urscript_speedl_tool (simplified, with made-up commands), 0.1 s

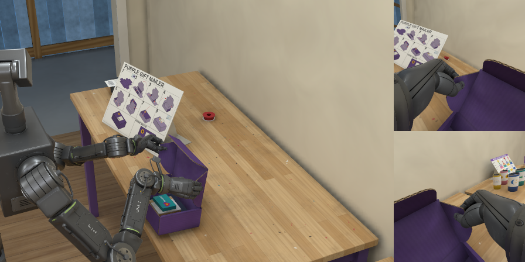R -2 1149 1630, 51 50 69, 84 -14 -52, 0, tips 15 40 101, 14 50 105, 3 48 104, -10 45 102, -24 46 92. L -118 1147 1854, 87 50 0, -8 14 -99, 0, tips 14 -41 100, 14 -51 105, 4 -49 104, -10 -47 102, -23 -47 92. Base. Camera 2118, 0 50 87, 100 0 0

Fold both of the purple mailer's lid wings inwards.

right: speedl(in_tool([-0.016, -0.005, 0.001, -0.11, 0.18, -0.06]), a=5)
right: rq_move(255)
right: set_thumb([0.000, 0.000, 0.000])
right: set_index([0.000, 0.000, 0.000])
right: set_middle([0.000, 0.000, 0.000])
right: set_ring([0.000, 0.000, 0.000])
right: set_little([0.000, 0.000, 0.000])
left: speedl(in_tool([-0.014, 0.003, 0.001, 0.08, 0.22, 0.09]), a=5)
left: rq_move(255)
left: set_thumb([0.000, 0.000, 0.000])
left: set_index([0.000, 0.000, 0.000])
left: set_middle([0.000, 0.000, 0.000])
left: set_ring([0.000, 0.000, 0.000])
left: set_little([0.000, 0.000, 0.000])
set_base([0.000, 0.000, 0.00])
